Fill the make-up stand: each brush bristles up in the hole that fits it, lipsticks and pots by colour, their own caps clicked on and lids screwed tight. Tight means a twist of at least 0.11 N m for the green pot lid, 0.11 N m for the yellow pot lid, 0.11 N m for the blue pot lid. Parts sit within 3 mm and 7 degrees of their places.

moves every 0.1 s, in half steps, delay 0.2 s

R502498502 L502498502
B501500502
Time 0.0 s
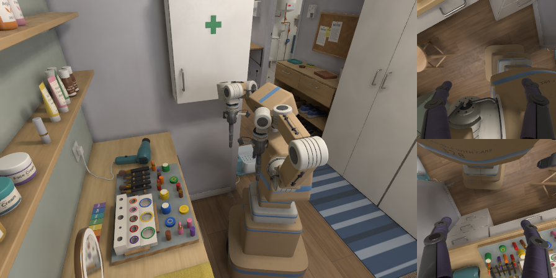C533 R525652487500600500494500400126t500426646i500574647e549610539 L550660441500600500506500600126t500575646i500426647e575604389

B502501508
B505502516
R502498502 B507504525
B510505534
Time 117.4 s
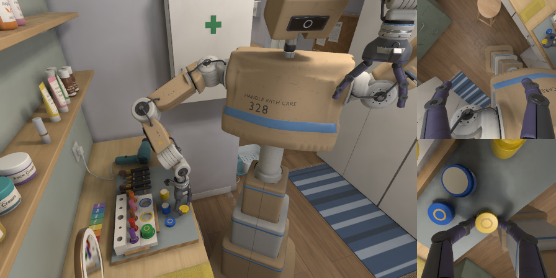C533 R471702417500600500547500588037t500473646i500527646e439598446 L604560390500600500407500536126t500575646i500426647e661502403

hold
hold
R498478502500488500500
R495456505500472500500
R487444510500446500500
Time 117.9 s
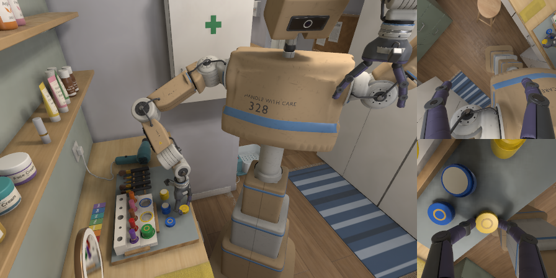C533 R471702417500600500547500588035t500474645i500526646e439598446 L604560390500600500407500536126t500575646i500426647e661502403

R479446520500424502500
R468454528500410500500
R459462535500406500500
R452472538500404500500
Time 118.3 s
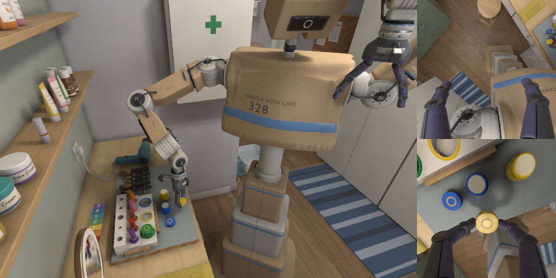C533 R468691420500600499505501600035t500475645i500526646e435591449 L604560390500600500407500536126t500575646i500426647e661502403

R450478541500400500500
R450486541500402500500e484468551
R450490543500404500500e488468549
R450494541500412500500e492476548
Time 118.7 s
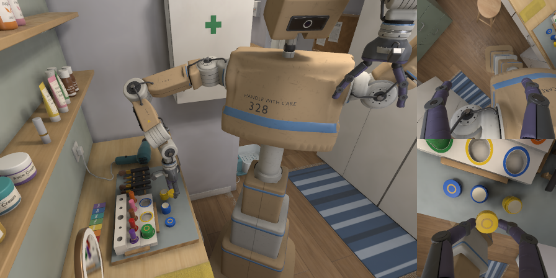C533 R458686428500600499441501580035t500475645i500526646e430584459 L604560390500600500407500536126t500575646i500426647e661502403

R455500536500424500500
R466510528500448500500
R479516520500474502500
R491510510500492502500
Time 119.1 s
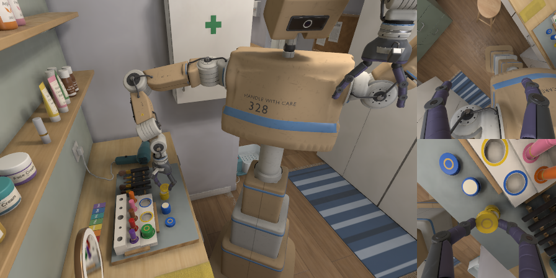C533 R448686435501600500406501534035t500475645i500526646e428579469 L604560390500600500407500536126t500575646i500426647e661502403

hold
hold
R502498502
R502500502500498500500
R504506501500496500500
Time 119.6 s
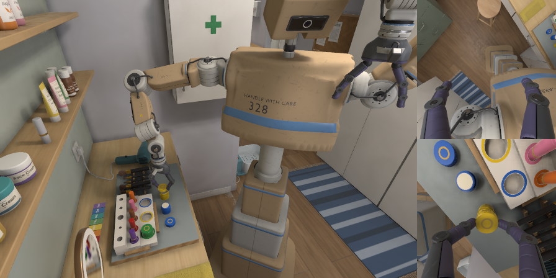C533 R446688437500600500404500528035t500475645i500526646e428579471 L604560390500600500407500536126t500575646i500426647e661502403

R506514501500496500500
R504522501
R502526502498498500500
R502516502
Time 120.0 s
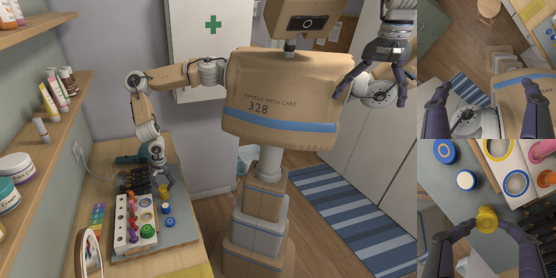C533 R446689437500600500404500527035t500475645i500526646e428580470 L604560390500600500407500536126t500575646i500426647e661502403

R502504502
R502498502
hold
R502498502500502500500
